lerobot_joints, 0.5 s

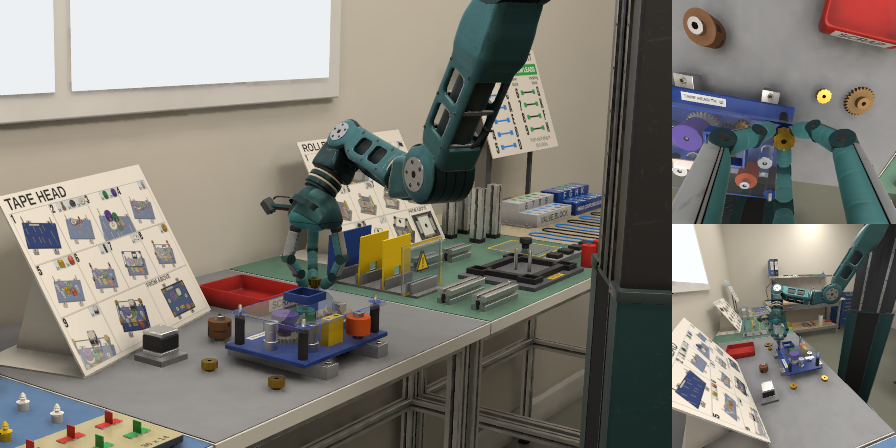R joints 56 22 79 41 -102 93, 370 -307 949, 0 0 -100, -77 -64 0, 24, tips 0 -20 152, 17 10 152, -18 10 152. Torso joints 835. Base. Camera 201 1552 1401, 7 -98 -19, -100 -8 3
{"j1.pos": 56.0, "j2.pos": 21.8, "j3.pos": 79.1, "j4.pos": 40.6, "j5.pos": -101.9, "j6.pos": 92.6, "grip.pos": 16, "thumb_x.pos": 0.0, "thumb_y.pos": -20.2, "thumb_z.pos": 152.4, "index_x.pos": 17.2, "index_y.pos": 9.9, "index_z.pos": 152.0, "middle_x.pos": -17.7, "middle_y.pos": 10.2, "middle_z.pos": 152.2, "t1.pos": 834.7, "forward.pos": 0.0, "left.pos": 0.0, "turn_left.pos": 0.0}

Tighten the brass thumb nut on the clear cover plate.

{"j1.pos": 55.9, "j2.pos": 21.8, "j3.pos": 79.0, "j4.pos": 40.5, "j5.pos": -101.8, "j6.pos": 92.6, "grip.pos": 21, "thumb_x.pos": 0.0, "thumb_y.pos": -23.2, "thumb_z.pos": 152.4, "index_x.pos": 20.2, "index_y.pos": 11.9, "index_z.pos": 152.0, "middle_x.pos": -20.7, "middle_y.pos": 12.2, "middle_z.pos": 152.2, "t1.pos": 834.7, "forward.pos": 0.0, "left.pos": 0.0, "turn_left.pos": 0.0}
